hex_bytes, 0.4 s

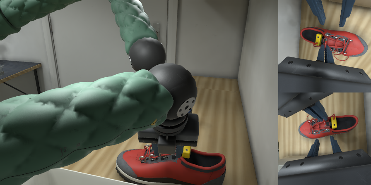R 59 327 448, 8 88 47, 99 0 -16, 36. L 81 336 527, 31 94 -17, -91 34 25, 4. Base. Camera 467, 0 38 92, 100 1 0

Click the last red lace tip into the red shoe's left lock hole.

80380781A800800800DE780980481480484A803FF7800800800
